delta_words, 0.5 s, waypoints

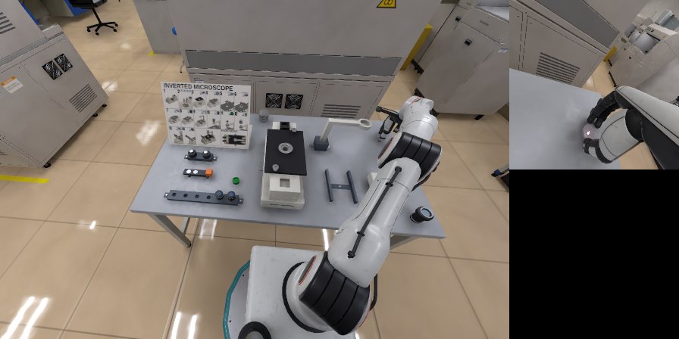R 683 690 740, 2 100 3, 57 -4 82, 33, tips 21 39 177, 34 93 178, 9 93 178, -14 57 88, -30 57 79. Base. Camera 1435, 0 80 60, 100 0 0

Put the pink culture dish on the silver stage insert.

R left 1 up 13 close 15t501508498i499496499m500498499r499502494l500501496 B500500500
